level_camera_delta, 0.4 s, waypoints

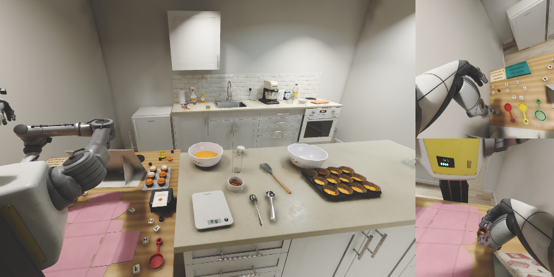R -815 528 682, 38 92 -7, -19 0 -98, 17, tips 16 34 134, 26 67 135, 7 67 135, -11 46 61. L -1094 286 905, 0 100 0, 51 0 -86, 61, tips 12 -12 134, 26 -89 135, 7 -90 135, -11 -43 71. Base. Camera 779, 0 41 91, 100 1 0

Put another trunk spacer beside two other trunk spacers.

R553441570500536500486t500517495i498492498m499491497r500500500 L501500500500500500501t500501500i500500500m500500500r500500500 B500500500
